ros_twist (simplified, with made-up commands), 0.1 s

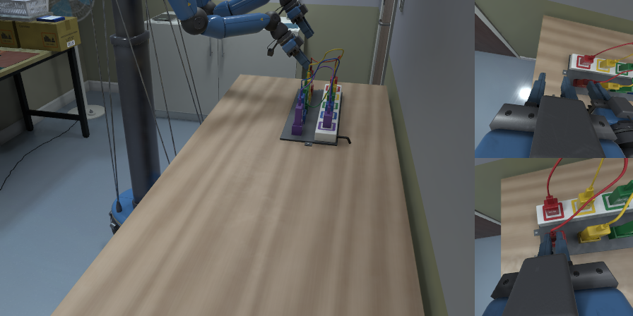R 589 97 978, 68 1 -73, 2 -100 1, 12. L 576 237 1071, 62 -1 -79, -1 -100 1, 34. Base. Camera 732 -1623 1478, -21 85 -48, 97 24 0

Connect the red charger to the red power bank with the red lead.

right_twist: {linear: {x: 0.003, y: 0.001, z: -0.024}, angular: {x: 0.00, y: 0.00, z: 0.00}}
right_gripper: {position: 0.000}
left_twist: {linear: {x: 0.000, y: 0.000, z: 0.000}, angular: {x: 0.00, y: 0.00, z: 0.00}}
left_gripper: {position: 0.034}
cmd_vel: {linear: {x: 0.000, y: 0.000}, angular: {z: 0.00}}
